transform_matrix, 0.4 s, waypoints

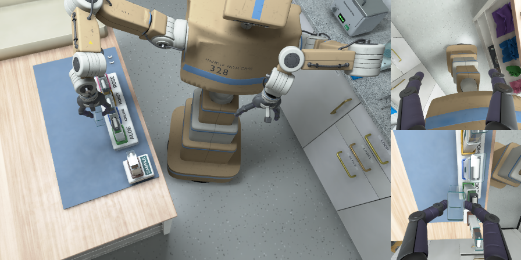R 292 -507 236, 0 -1 -100, -32 95 -1, 25, tips 0 -21 145, 0 21 146. L 270 85 311, 0 0 -100, 0 -100 0, 126, tips 0 75 146, 0 -74 147. Base. Camera 771 -207 1269, -40 6 -91, -6 99 10
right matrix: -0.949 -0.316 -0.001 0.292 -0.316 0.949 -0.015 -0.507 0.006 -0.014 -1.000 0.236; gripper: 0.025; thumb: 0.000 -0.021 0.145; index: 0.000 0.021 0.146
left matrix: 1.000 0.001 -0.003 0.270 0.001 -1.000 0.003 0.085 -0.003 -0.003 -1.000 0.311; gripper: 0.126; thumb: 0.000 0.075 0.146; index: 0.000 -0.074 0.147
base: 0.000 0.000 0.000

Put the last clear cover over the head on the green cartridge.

right matrix: -0.913 -0.407 -0.002 0.295 -0.407 0.913 0.001 -0.454 0.002 0.002 -1.000 0.251; gripper: 0.011; thumb: 0.000 -0.009 0.141; index: 0.000 0.002 0.139
left matrix: 1.000 0.001 -0.001 0.270 0.001 -1.000 0.001 0.084 -0.001 -0.001 -1.000 0.310
